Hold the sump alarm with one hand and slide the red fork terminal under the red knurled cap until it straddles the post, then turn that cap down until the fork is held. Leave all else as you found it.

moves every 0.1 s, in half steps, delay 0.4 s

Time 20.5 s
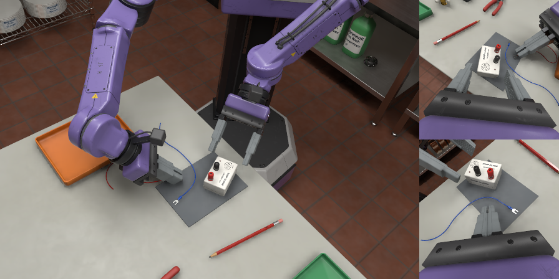C551 R497688370570572505507500400003e463634450 L524682381467561428409500541069e597599453

R496506495
hold
hold
hold
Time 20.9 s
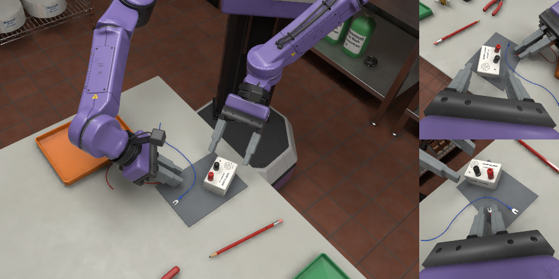C551 R497688370570571505507501400014e463634449 L524682381467561428409500541069e597599453

R496502495
R496502495499498503500
R494500496499496512500
R494500496497494523500
R492500497495494533500
R489498496494492540500
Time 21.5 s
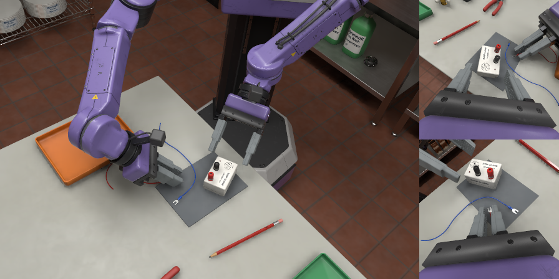C551 R497688370570571505507501400014e464635449 L524682381467561428409500541069e597599453

R488500497494492545500
R485500496494492545500
R487500495494492545500
R487498495494492545500
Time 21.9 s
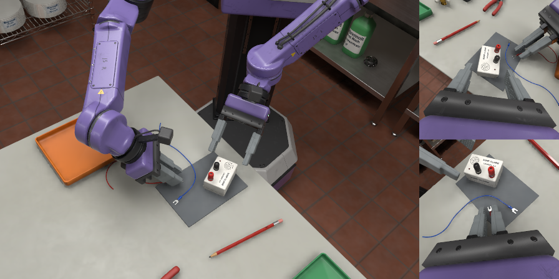C551 R496688371561579506510500400014e463632450 L524682381467561428409500541069e597600453

R489498494493492547500
R490498492493490547500
R491500491495490546500
R491502491494492545500
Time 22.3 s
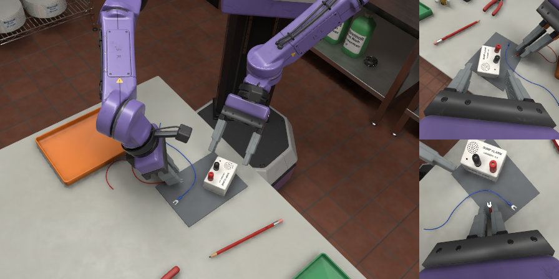C551 R495687370540592505514499401014e462625450 L524682381467561428409500541069e597600453

R492504493495494537500
R492502493496496526500
R494502496498496516500
R497502497
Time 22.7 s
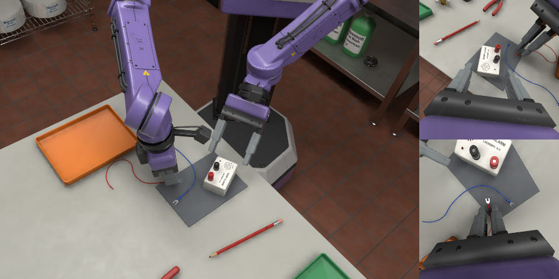C551 R493687369515599502519499402014e465619449 L524682381467561428409500541069e597600453

hold
R499504498500500500500
hold
hold
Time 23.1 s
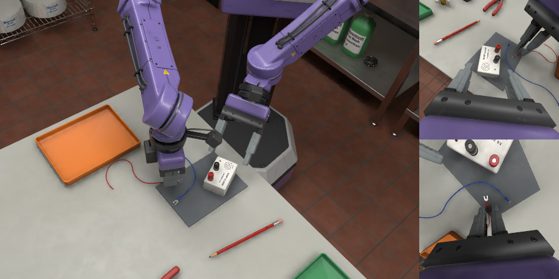C551 R493686368501600500522500402014e469616448 L524682381467561428409500541069e597600453

hold
R498506501 L496506491
R501508502500502500497 L494510487
R502514504500504500500 L491516480
R502518504499506498500 L489518476e523518483
R500520504499506498500 L489520476e527522481
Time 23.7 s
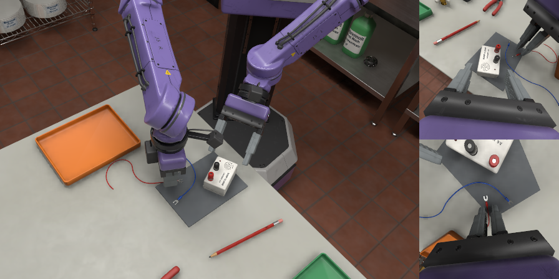C551 R493687368500600500522500402014e469616448 L524682381467561428409500541069e597600453

R499518503 L490518478e530522480
R500514500 L492514482e528514485
R499510498 L494510487e526506488
hold
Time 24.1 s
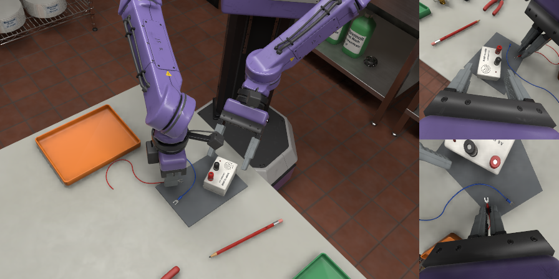C551 R493688369500600500520500402011e469617448 L523684378468561428409500541069e597602452

R497506499 L495504494
hold
R498504501500500500489 L496502495500500500466
L497502497
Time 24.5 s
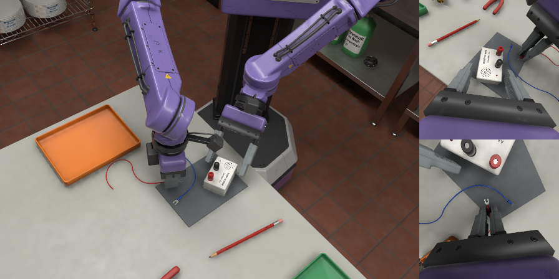C551 R493690369500600500519500402011e468617448 L522686376467561428409500541069e597606450

hold
hold
hold
hold
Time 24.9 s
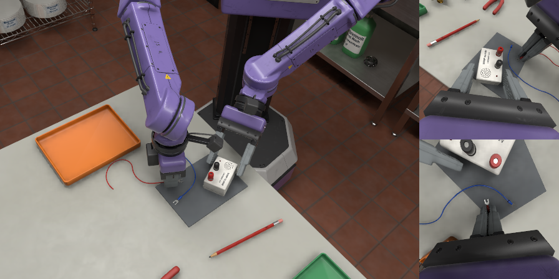C551 R493690369500600500519500402004e468618448 L522686376467561428409500541049e597607450

hold
hold
L495504494
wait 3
R497492499
R500478496500498500500
R511456486500494500500
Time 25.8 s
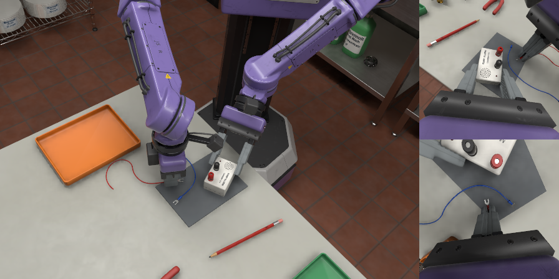C551 R493690369500600500519500402004e468618448 L522686376467561428409500541049e597607450

R525444473500490500500
R545456469502488499500
R557478470500490500500
R553498481500492500500
R540506491
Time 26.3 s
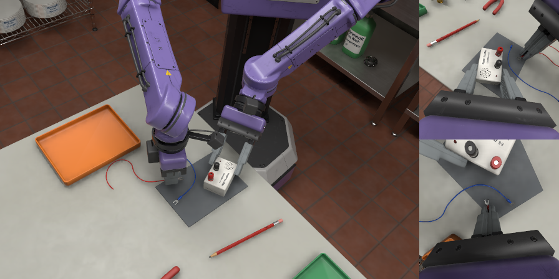C551 R493687369500600500520500402004e468616448 L522686376468561428409500541049e597607450

R521506497
R509506500
hold
hold
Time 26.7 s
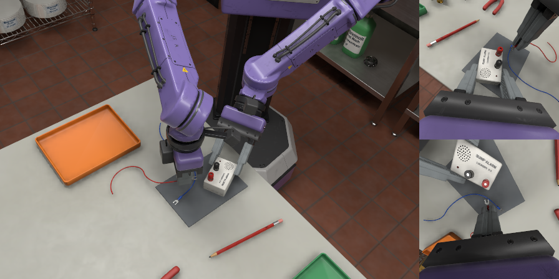C551 R501681365500600500525500403004e477616445 L522686375467561428409500541049e597607450

hold
R502504499502500499500
R504502500
R507502501504500500500
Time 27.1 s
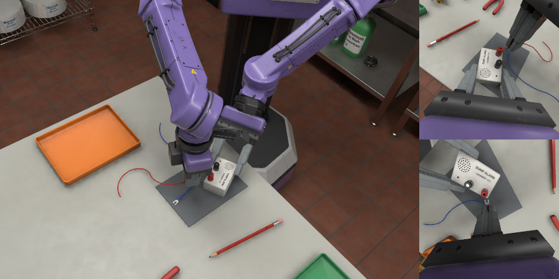C551 R504682365500600500526500403004e478616445 L522686375467561428409500541049e597607450

R505502502
hold
hold
hold
hold
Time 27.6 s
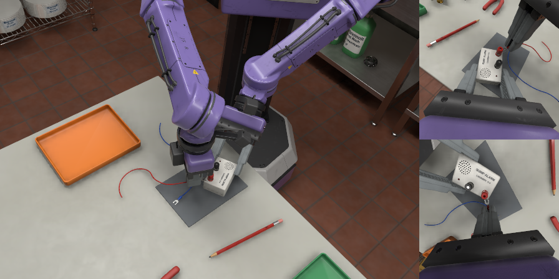C551 R505682365500600501526501403004e479616445 L522686375467561428409500541049e597607450

R500504500501500502500
R500504500500500504500
R503504501
R503504501
R505504502
R507504501
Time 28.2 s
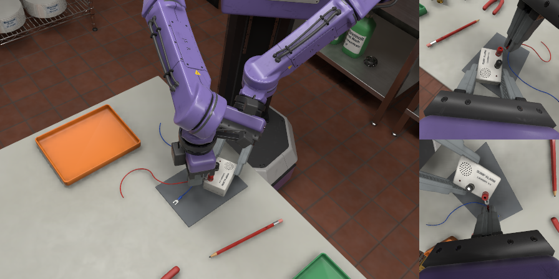C551 R506682365500600502526502403004e480617444 L522686375467561428409500541049e597607450

R510504502
R511504504
R510504502
R508502503
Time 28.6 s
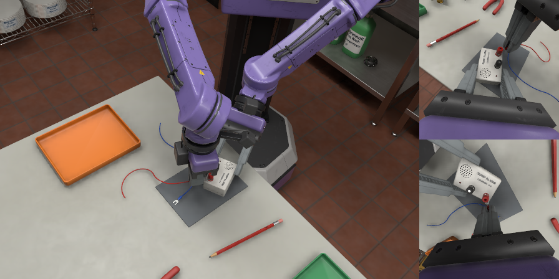C551 R506682365498600501526502403004e480616444 L522686375467561428409500541049e597607450

R505502502
hold
hold
hold
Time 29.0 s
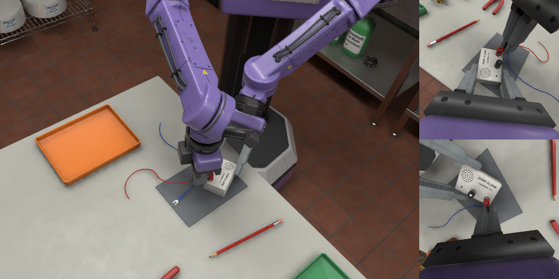C551 R508682366498600502526502403004e481616444 L522686375467561428409500541049e597607450

R497502499 L491504495
R493502499 L487502495
R486502498 L480502494
R479502496 L474502492e516504493
R479504496 L474504492e519510489
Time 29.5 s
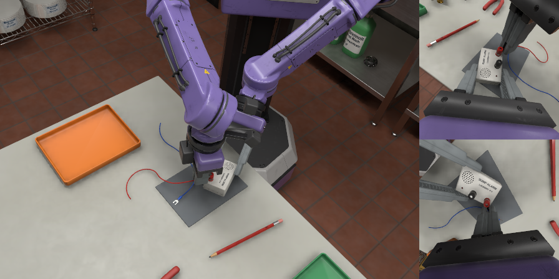C551 R509682366498600501526502403004e481616444 L522686375467561428409500541049e597607450

R483504497501500497512 L477504493e523512487
R490504498 Le526506488
R493504499500500500500
hold
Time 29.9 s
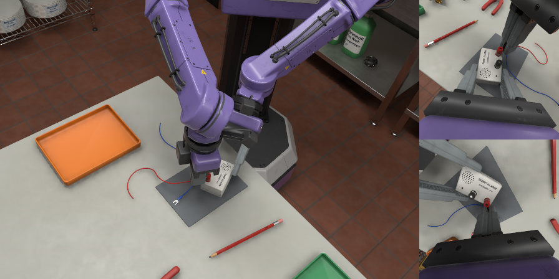C551 R507682365498600501526502403004e480616444 L520686375468561428409500541049e596608450

hold
R496498500499500498500
R500492500
R509490500498500496500
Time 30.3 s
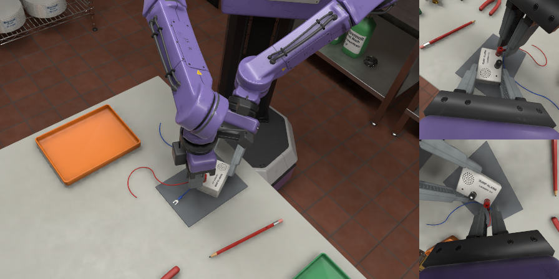C551 R506682365498600502526502403016e480616444 L518686375468561428409500541049e596611449

R520492504498500496500
R525496506498500496500e520480500
R527500507
R520504506
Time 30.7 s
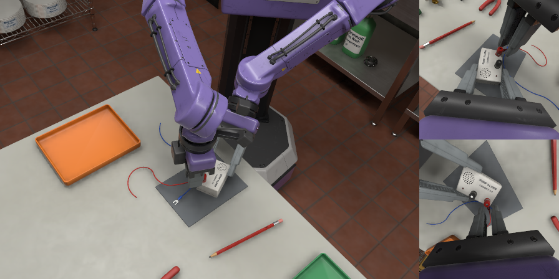C551 R505681365499600501526502403016e479616445 L518686375468561428409500541049e596611449

R515504504
hold
hold
L496504495
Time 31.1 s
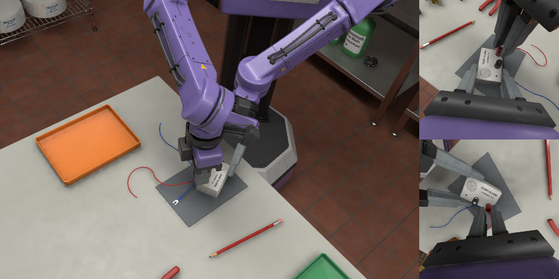C551 R509680366500600500526500403016e479614445 L518686375467561428409500541049e596611449

hold
hold
R497504499500500500484
hold
hold
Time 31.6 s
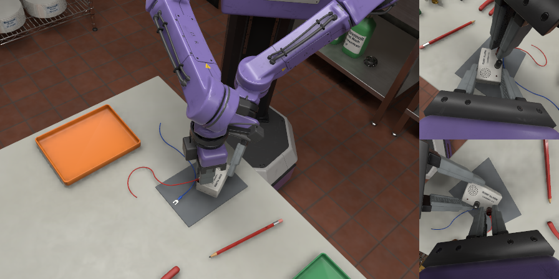C551 R511680367500600500526500403016e480613445 L518686375467561428409500541049e596611449

hold
R497504499500522500500
R497504499500562500500
R497504499500602500500
R497504499500626500500
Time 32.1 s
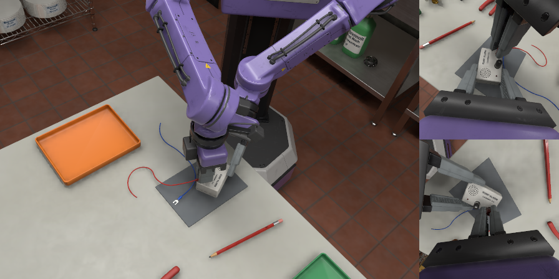C551 R511680367500600500526500403010e480613445 L518686375468561428409500541049e596611449

R497504499500636500500
R498504501502638499500
R498504501502640499500
R498504501502640499500
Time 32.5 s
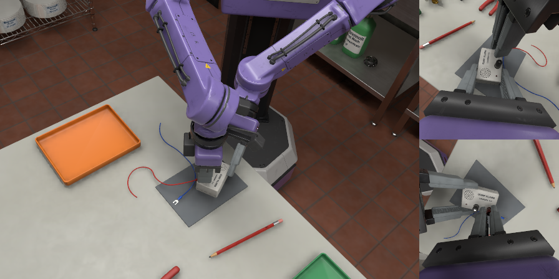C551 R511680367500600500492500400010e480613445 L518686375467561428409500541049e596611449

R499504503502640499500
R501504502502640499500
R501504502502640499500
R501504502502640499500
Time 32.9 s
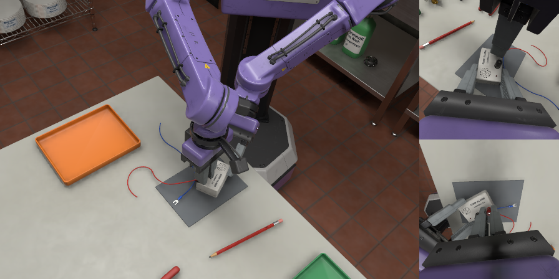C551 R511680366501600500426500432010e480613445 L518686375467561428409500541049e596611449

R502504504502640499500
R502504504502640499500
R503504503502640499500e527488497
R503504503502640499500
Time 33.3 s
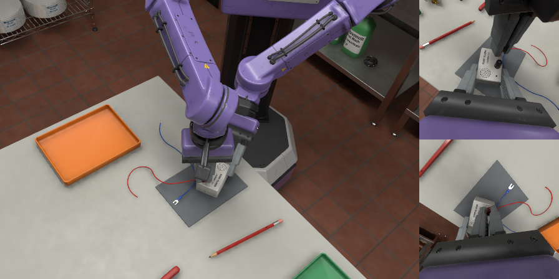C551 R510680366500600500400500502010e480613445 L518686375467561428409500541049e596611449

R503504503502640499500
R503504503502640499500
R503504501501640497500
R504504500501640497500
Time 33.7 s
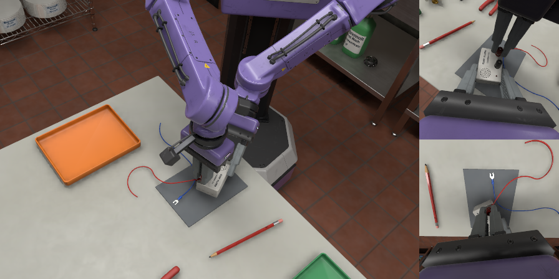C551 R510680366500600499429500570010e480613445 L518686375467561428409500541049e596611449

R504504500501618497500
R504504500501576497500
R502504499501538497500
R502504499
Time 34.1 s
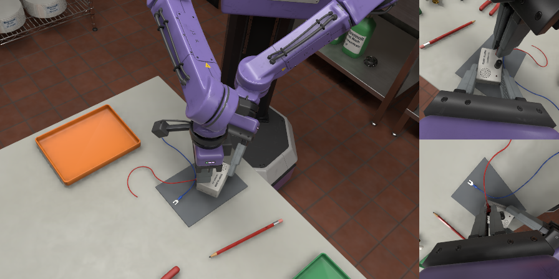C551 R510680367500600500497500600010e481612445 L518686375468561428409500541049e596611449

hold
hold
hold
R497504499500500500500
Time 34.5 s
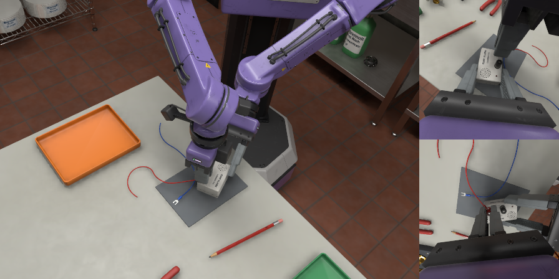C551 R510680367500600500539500592010e481612445 L518686375468561428409500540049e596611449

hold
hold
hold
R497504499500500500500
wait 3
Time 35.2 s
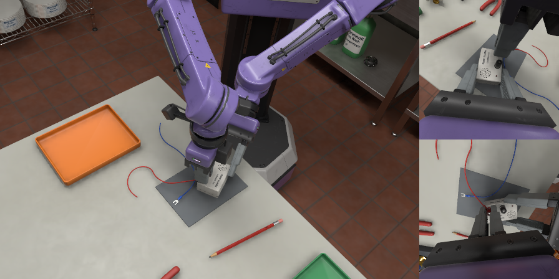C551 R510680367500600500541500591010e481612445 L518686375468561428409500541049e596611449

R497504499500500500510
R497504499500500500506
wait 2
R498502501500488500500
R500502500501450497500
R502502499501408497500
R502504499501378497500
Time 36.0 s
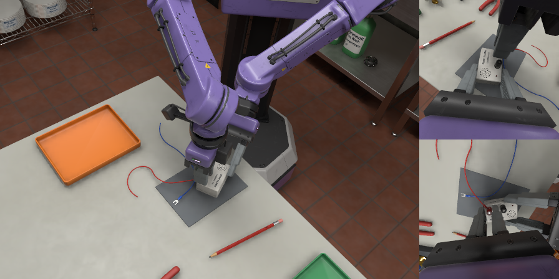C551 R510680367500600500541500591016e481612445 L518686375467561428409500541049e596611449

R500504500500362500500
R500504500500358500500
R497504499497356499500
R497504499499356498500
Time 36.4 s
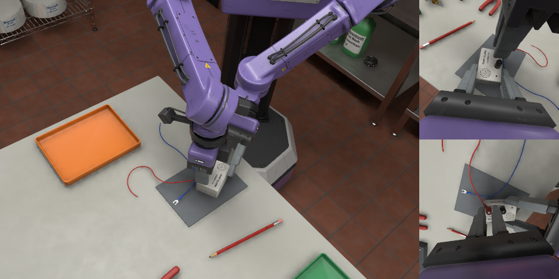C551 R511680367501600500522500598016e481612445 L518686375467561428409500541049e596611449

R497504499499356498500
R497504499500356500500
R497504499499358498500
R497502499499358498500
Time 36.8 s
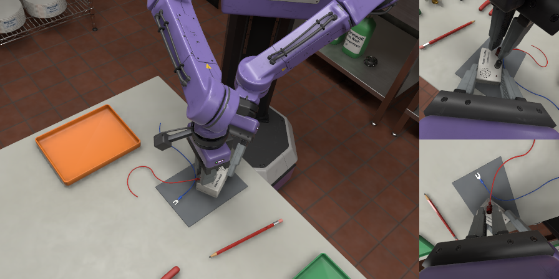C551 R511680367500600501449500586016e481613445 L518686375467561428409500541049e596611449

R498502501499356498500
R498502501497356499500
R498504501497356499500
R497504499500356500500
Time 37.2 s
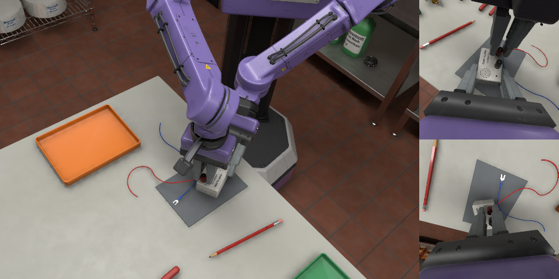C551 R511680366500600501403500525016e480613445 L518686375467561428409500541049e596611449

R497504499500356500500
R497502499500356500500
R497502499499356498500
R498502501499356498500
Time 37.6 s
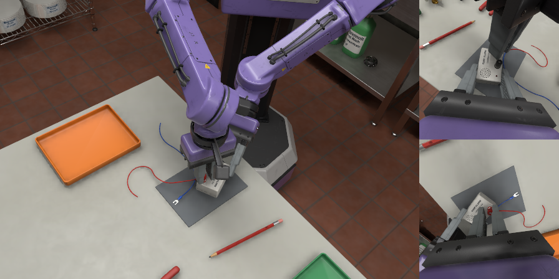C551 R511680367501600500413501450016e479614445 L518686375467561428409500541049e596611449

R498504501499366498500
R498504501500404500500
R497504499500446500500
hold
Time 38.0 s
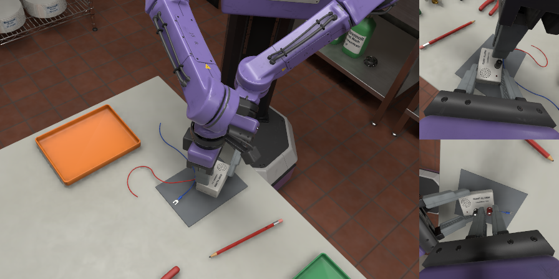C551 R511680366500600500474500403016e479614445 L518686375467561428409500541049e596611449

R497504499500494500484
hold
hold
hold
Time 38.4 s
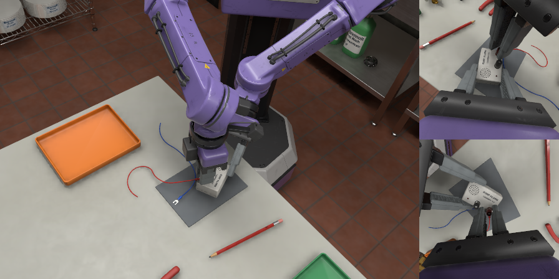C551 R511680367501600500532500405016e479614445 L518686375467561428409500541049e596611449

R497504499500510500500
R497504499500548500500
R497504499500590500500
R497504499500622500500e524490496
R498504501502636499500
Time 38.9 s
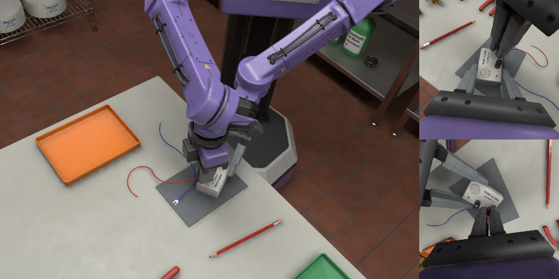C551 R511680367500600500535500406010e479614445 L518686375468561428409500541049e596611449

R498504501502640499500
R498504501502642499500
R498504501502642499500
R499504503502642499500
